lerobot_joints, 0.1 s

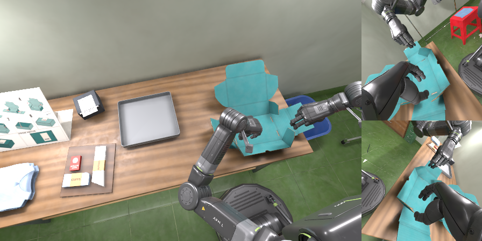R joints 45 53 -27 122 91 -86 -23, 375 -189 151, 0 0 -100, 24 97 -1, 39, tips 15 21 124, 23 75 126, 6 76 125, -10 40 66, -21 39 59. L joints 58 28 -40 106 85 -94 -31, 416 61 150, 0 0 -100, 7 100 0, 31, tips 15 -24 124, 24 -70 126, 6 -70 125, -10 -40 66, -21 -39 59. Torso joints 254. Base. Camera 245 412 910, 41 -14 -90, -36 -93 -3
{"right_j1.pos": 44.8, "right_j2.pos": 53.4, "right_j3.pos": -27.4, "right_j4.pos": 122.2, "right_j5.pos": 90.9, "right_j6.pos": -86.1, "right_j7.pos": -23.4, "right_grip.pos": 41, "right_thumb_x.pos": 14.9, "right_thumb_y.pos": 21.0, "right_thumb_z.pos": 124.5, "right_index_x.pos": 23.4, "right_index_y.pos": 74.8, "right_index_z.pos": 125.6, "right_middle_x.pos": 6.5, "right_middle_y.pos": 75.9, "right_middle_z.pos": 125.2, "right_ring_x.pos": -10.3, "right_ring_y.pos": 40.3, "right_ring_z.pos": 66.3, "right_little_x.pos": -21.5, "right_little_y.pos": 38.9, "right_little_z.pos": 59.3, "left_j1.pos": 57.9, "left_j2.pos": 27.6, "left_j3.pos": -40.1, "left_j4.pos": 106.1, "left_j5.pos": 84.6, "left_j6.pos": -94.0, "left_j7.pos": -31.1, "left_grip.pos": 33, "left_thumb_x.pos": 14.9, "left_thumb_y.pos": -23.7, "left_thumb_z.pos": 124.2, "left_index_x.pos": 23.7, "left_index_y.pos": -69.9, "left_index_z.pos": 125.7, "left_middle_x.pos": 6.4, "left_middle_y.pos": -70.3, "left_middle_z.pos": 124.9, "left_ring_x.pos": -9.6, "left_ring_y.pos": -39.7, "left_ring_z.pos": 66.1, "left_little_x.pos": -20.9, "left_little_y.pos": -38.9, "left_little_z.pos": 59.4, "t1.pos": 253.5, "forward.pos": 0.0, "left.pos": 0.0, "turn_left.pos": 0.0}

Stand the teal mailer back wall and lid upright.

{"right_j1.pos": 44.1, "right_j2.pos": 53.3, "right_j3.pos": -27.8, "right_j4.pos": 122.6, "right_j5.pos": 89.8, "right_j6.pos": -85.4, "right_j7.pos": -22.8, "right_grip.pos": 28, "right_thumb_x.pos": 15.9, "right_thumb_y.pos": 36.9, "right_thumb_z.pos": 120.5, "right_index_x.pos": 22.4, "right_index_y.pos": 65.8, "right_index_z.pos": 123.6, "right_middle_x.pos": 6.5, "right_middle_y.pos": 68.0, "right_middle_z.pos": 123.2, "right_ring_x.pos": -10.3, "right_ring_y.pos": 40.3, "right_ring_z.pos": 64.3, "right_little_x.pos": -21.4, "right_little_y.pos": 38.9, "right_little_z.pos": 58.3, "left_j1.pos": 57.3, "left_j2.pos": 27.9, "left_j3.pos": -40.2, "left_j4.pos": 106.1, "left_j5.pos": 84.6, "left_j6.pos": -93.8, "left_j7.pos": -32.0, "left_grip.pos": 33, "left_thumb_x.pos": 14.9, "left_thumb_y.pos": -23.4, "left_thumb_z.pos": 123.9, "left_index_x.pos": 24.0, "left_index_y.pos": -69.3, "left_index_z.pos": 125.2, "left_middle_x.pos": 6.4, "left_middle_y.pos": -70.4, "left_middle_z.pos": 124.9, "left_ring_x.pos": -9.7, "left_ring_y.pos": -39.8, "left_ring_z.pos": 65.4, "left_little_x.pos": -20.7, "left_little_y.pos": -38.8, "left_little_z.pos": 59.5, "t1.pos": 253.5, "forward.pos": 0.0, "left.pos": 0.0, "turn_left.pos": 0.0}
